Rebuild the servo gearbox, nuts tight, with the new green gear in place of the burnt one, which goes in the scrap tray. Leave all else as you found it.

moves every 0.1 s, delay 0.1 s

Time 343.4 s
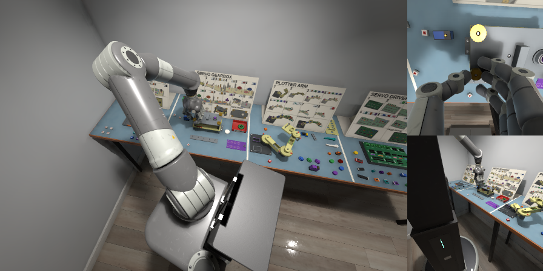C556 R479688412503600499595497469018t500481675i530513676m500522679r470513676e438560343 E436556

R502503501500556500500t500503500i500502501m500491498r500502501
R501503500499557500500t500500501i500503501m500493498r500503501
R500504499499544500500
R500504499500520500500
R500504499500505500500
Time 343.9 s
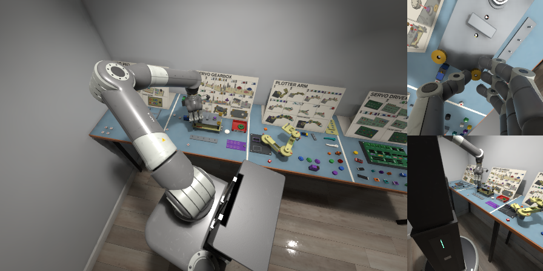C556 R480687413501600497525497403016t500481675i530515677m500520678r470514677e428572344 E436556

hold
hold
R500500500500500500500
hold
Rt500502499
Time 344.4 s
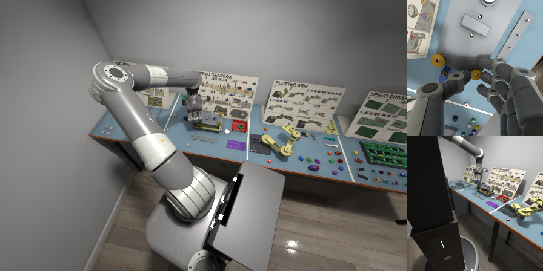C556 R480687413501600498519498402016t500481675i530515677m500520678r470515677e427572344 E436556

hold
hold
R500500500500500500500
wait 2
Rm500495499
Rm500496499
Rt500501500m500499500
Rt500499500m500501500
Rt500498500i500502500m500502500r500502500
Rt500496500i500504500m500503500r500504500
Rt500495500i500505500m500504500r500505500
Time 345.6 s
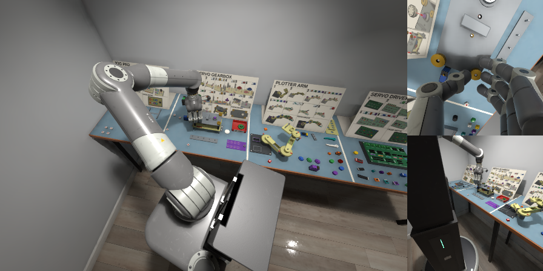C556 R480687412501600498519497402017t500480675i530516677m500521678r470516677e427572344 E436556

Rt500494501i500507501m500507500r500508501
Rt500495501i500506501
Rt500496501i500505501m500502500r500505501
Rt500497500
Rr500502500
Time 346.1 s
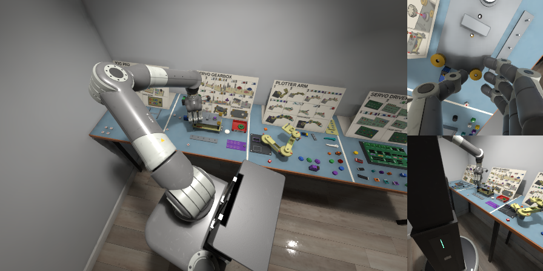C556 R480687412501600498519497402029t500474676i530524678m500527678r470524678e427572344 E436556

R500496500499496500500i500501500m500499500
R499492500499489500500t500499500i500501500
R500493502500474500500i500501500r500501500
R501495504500457500500i500501500
R501497506500449500500
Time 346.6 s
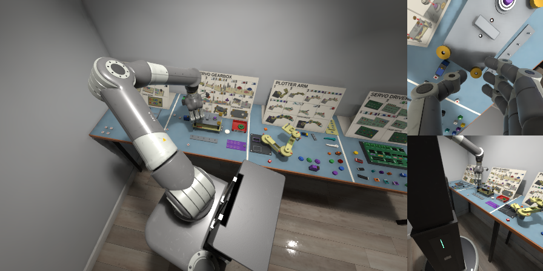C556 R480684413502600497547497412030t500472676i530525678m500526678r470526678e430568343 E436556

R501498506500448500500
R501499506500449500500
R501499506500448500500
R501499506500448500500
R501499505500448500500
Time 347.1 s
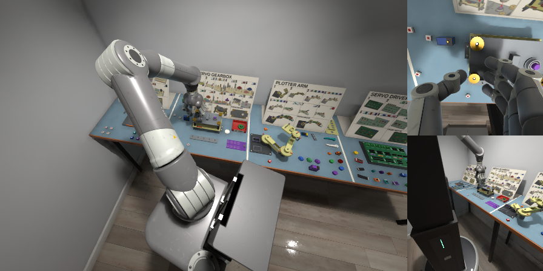C556 R481684416504600500600496493030t500472676i530526678m500526678r470526678e442558344 E436556

R501499505500448500500
R501499505500449500500
R502499506500449500500
R502499506500449500500
R501499506500448500500
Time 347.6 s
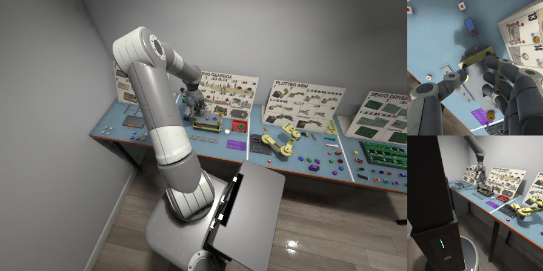C556 R481683420503600503559496580030t500472676i530526678m500526678r470526678e456551345 E436556

R501500505500448500500
R502500505500449501500
R502500506500449501500
R502500506500448500500
R501499506500448500500
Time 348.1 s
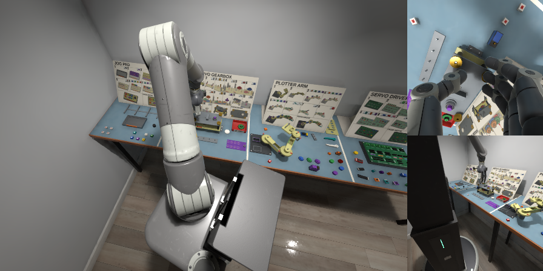C556 R482683423499600503464496593030t500472676i530526678m500526678r470526678e471548348 E436556

R501499506500448500500
R502500506500448500500
R502500506500449500500
R501501506500449500500
R501500506500448500500
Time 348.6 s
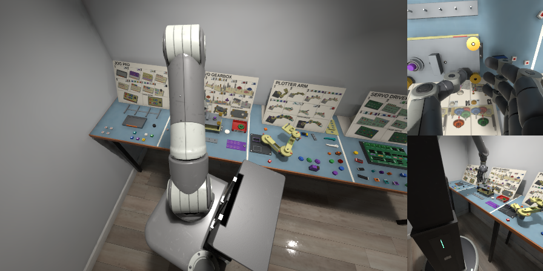C556 R483683426497600501402497520030t500472676i530526678m500526678r470526678e483549350 E436556

R501500506500448500500
R501500506500449500500
R501501506500449500500
R501503506500451500500
R501506505500455500500
